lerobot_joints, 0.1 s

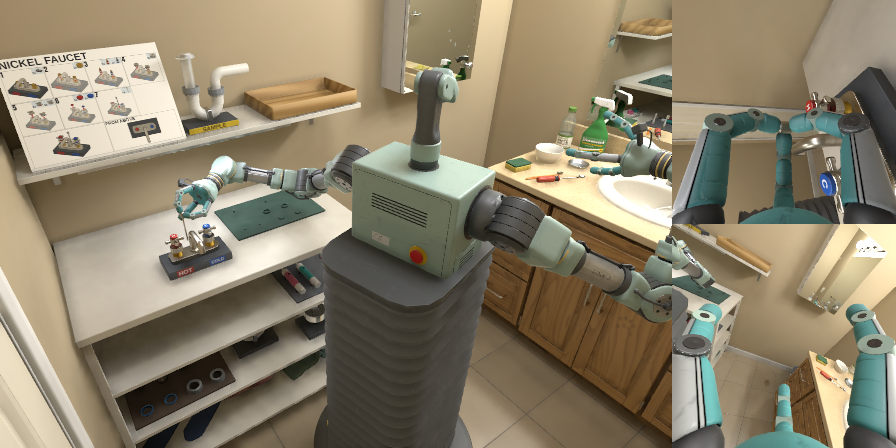R joints 42 46 19 116 -91 101 -133, 398 -249 422, 29 95 -9, 95 -30 -4, 142, tips 0 -82 147, 71 41 147, -71 41 147. L joints 35 49 116 84 -101 -76 129, -247 653 165, -94 -26 -22, -2 68 -74, 10, tips 0 15 132, 11 -6 132, -9 -5 131. Torso joints 377. Base. Camera -793 -466 861, 63 56 -54, 66 -75 -1
{"right_j1.pos": 41.5, "right_j2.pos": 45.6, "right_j3.pos": 19.0, "right_j4.pos": 116.5, "right_j5.pos": -90.8, "right_j6.pos": 100.8, "right_j7.pos": -133.3, "right_grip.pos": 100, "right_thumb_x.pos": 0.0, "right_thumb_y.pos": -81.8, "right_thumb_z.pos": 146.7, "right_index_x.pos": 70.7, "right_index_y.pos": 40.8, "right_index_z.pos": 146.7, "right_middle_x.pos": -70.7, "right_middle_y.pos": 40.8, "right_middle_z.pos": 146.7, "left_j1.pos": 35.2, "left_j2.pos": 49.0, "left_j3.pos": 115.8, "left_j4.pos": 84.4, "left_j5.pos": -101.0, "left_j6.pos": -75.8, "left_j7.pos": 129.0, "left_grip.pos": 7, "left_thumb_x.pos": 0.0, "left_thumb_y.pos": 15.4, "left_thumb_z.pos": 132.0, "left_index_x.pos": 11.3, "left_index_y.pos": -6.3, "left_index_z.pos": 132.1, "left_middle_x.pos": -9.2, "left_middle_y.pos": -5.4, "left_middle_z.pos": 131.3, "t1.pos": 377.0, "forward.pos": 0.0, "left.pos": 0.0, "turn_left.pos": 0.0}

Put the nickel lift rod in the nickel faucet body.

{"right_j1.pos": 41.5, "right_j2.pos": 45.6, "right_j3.pos": 19.0, "right_j4.pos": 116.5, "right_j5.pos": -90.8, "right_j6.pos": 100.8, "right_j7.pos": -133.3, "right_grip.pos": 100, "right_thumb_x.pos": 0.0, "right_thumb_y.pos": -81.8, "right_thumb_z.pos": 146.7, "right_index_x.pos": 70.7, "right_index_y.pos": 40.8, "right_index_z.pos": 146.8, "right_middle_x.pos": -70.7, "right_middle_y.pos": 40.8, "right_middle_z.pos": 146.7, "left_j1.pos": 35.6, "left_j2.pos": 48.5, "left_j3.pos": 115.3, "left_j4.pos": 85.2, "left_j5.pos": -100.9, "left_j6.pos": -75.8, "left_j7.pos": 128.7, "left_grip.pos": 0, "left_thumb_x.pos": 0.0, "left_thumb_y.pos": 6.9, "left_thumb_z.pos": 127.0, "left_index_x.pos": 0.3, "left_index_y.pos": 5.7, "left_index_z.pos": 120.2, "left_middle_x.pos": -6.1, "left_middle_y.pos": -1.4, "left_middle_z.pos": 128.4, "t1.pos": 377.1, "forward.pos": 0.0, "left.pos": 0.0, "turn_left.pos": 0.0}
